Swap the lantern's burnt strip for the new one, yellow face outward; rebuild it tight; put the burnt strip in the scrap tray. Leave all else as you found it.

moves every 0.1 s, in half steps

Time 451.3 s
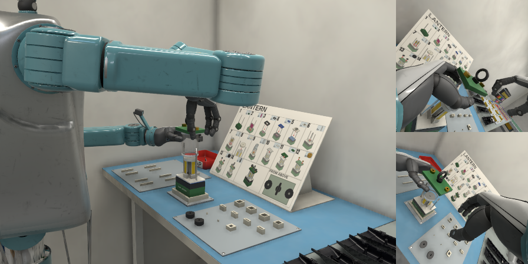C512 R504556505500600500569500573049t515515624i524578625m506578625e518513421 L495567540550499413413500450047t515485624i524422625m506422625e379568556

L500510502506498501500
L500514500
L500518500502500500500
L500518500
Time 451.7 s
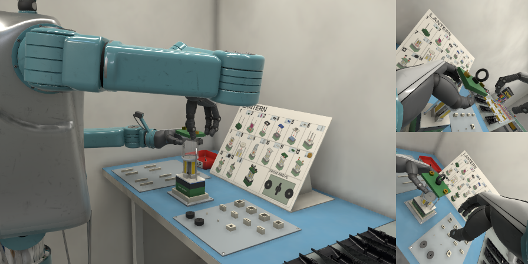C512 R504556505500600500569500573049t515515624i524578625m506578625e518513421 L495570540551502414414501449047t515485624i524422625m506422625e379568555

L500518500
L500520500
L500520500
L500518500
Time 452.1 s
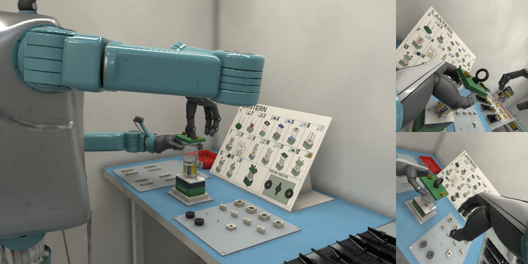C512 R504556505500600500569500573049t515515624i524578625m506578625e518513421 L495574540551502414414501449047t515485624i524422625m506422625e380570553

L500516500t501484497
L498512500
hold
hold
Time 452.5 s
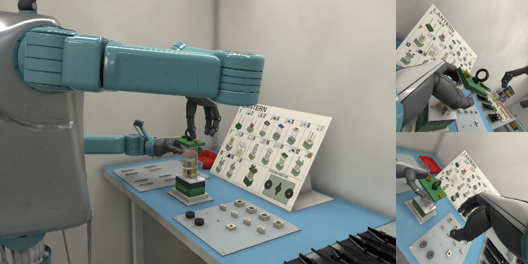C512 R504556505500600500569500573049t515515624i524578625m506578625e518513421 L495577540551502414414501449047t515485624i524422625m506422625e380571551

hold
L502502498500500502500
L502504498
L500510498
L500514498
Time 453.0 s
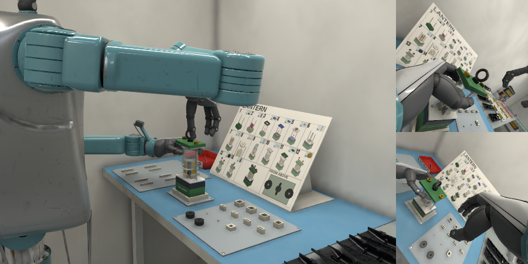C512 R504556506500600500569500573049t515515624i524578625m506578625e518513421 L495578540551502414414500449047t515485624i524422625m506422625e381571551

L500516500
L500514502
L500508500
hold
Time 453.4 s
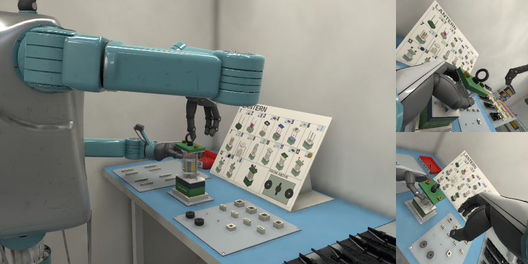C512 R504556506500600500569500573049t515515624i524578625m506578625e518513421 L495581540551502414414500449047t515485624i524422625m506422625e381572549

L500500500
hold
hold
hold
R497522495500498500500t500506500i500495500m500495500 L500502500496500497500
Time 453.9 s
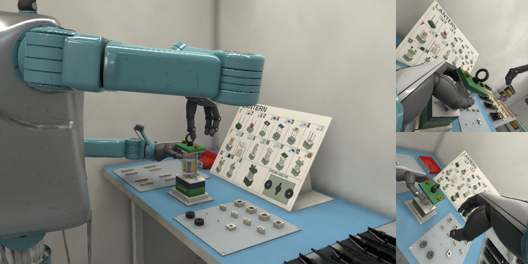C512 R504556506500600500568500573048t515515624i524578625m506578625e518513421 L495581540551502414414500449047t515485624i524422625m506422625e381572549

R493544493 L500504500492498497500
R491558490500496500500i500495500m500495500 L500504500494498497500
R491558490i500499500m500499500e498526488 L498504500
R491560490500496500500t501507499i499497500m500497500 L498502498
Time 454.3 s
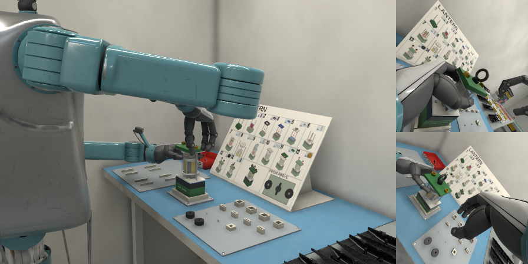C512 R502568504500600500567500574038t515521624i524573625m506573625e517518419 L495582540552498414414500448047t515485624i524422625m506422625e382573547

R489560490t500502500i500499500m500499500 L500502498
R489560490500498500500t500507499i499496500m500496499 L502502498
R489560490500496500500t500498500i501500500m501500500 L502502502
R491560490i500501500 L500502502
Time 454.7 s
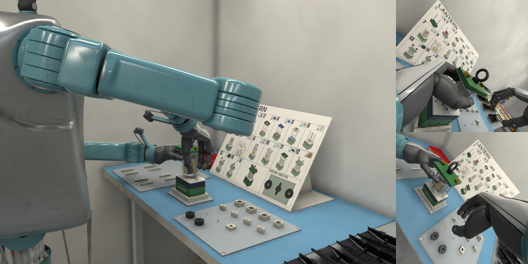C512 R500580502500600500565500576031t515525624i524571625m506571625e516525417 L495582540552498414414500448047t515485624i524422625m506422625e382573547

R491558490500498500500 L498502502502500502500
R491558490500498500500m500501500e491526490 L498502500504500503500
R489560490502496500500e491524490 L500500498
R489560490 L502500498504502501500
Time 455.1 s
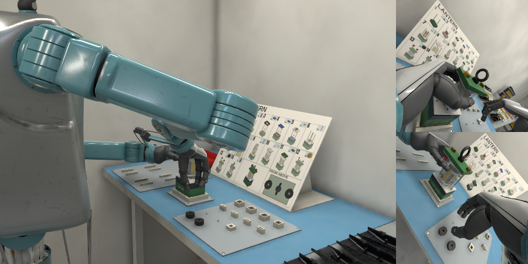C512 R498591500500600500564500577035t515522624i524572625m507572625e514531415 L495582540552500414414500448047t515485624i524422625m506422625e382573547

R492560489500498500500 L502502500
R491556490500498500500 L500506502
R491548492500496500500 L498508502
R495530495 L500510500
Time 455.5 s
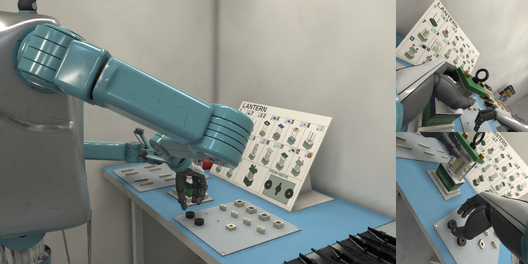C512 R497603498500600500562500578035t515522624i524572625m507572625e512537413 L495584540551501414414500449047t515485624i524422625m506422625e382573548

L500510500
L500508500
hold
L500500500
Lt500484498m500508498
hold
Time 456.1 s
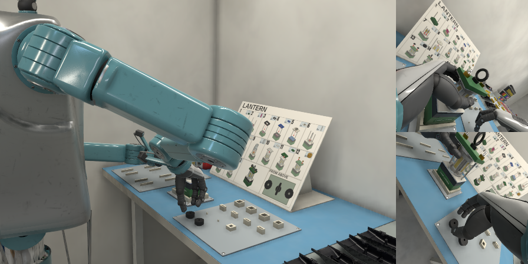C512 R496604498500600500562500579035t515522624i524572625m507572625e511538413 L495585540551501414414500449047t515485624i524422625m506422625e383573547

R500506500 Lt500492499i500504500m500504499
R500518498 Lt500499500i500499500m500500501
R500526498 Lt500501500m500499500
R500528500 Lt500501500i500498500m500498500
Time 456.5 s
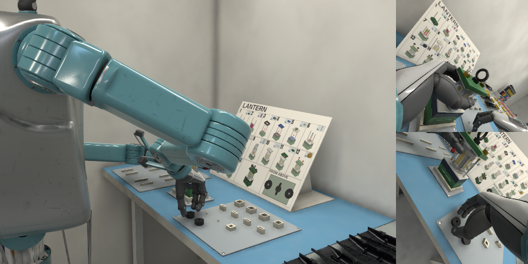C512 R496608497500600500562500579035t515522624i524572625m507572625e510540413 L495585540551501414414500449051t515486624i524421625m506421626e383573547

R502522500 L503504494500494500500t500502500i500498500m500498500
Re501500504 L509510483498488500500t500502500i500497500m500497500
L514512474498484500500t500505500i500496500m500495500
L517510470498486500500t500503500
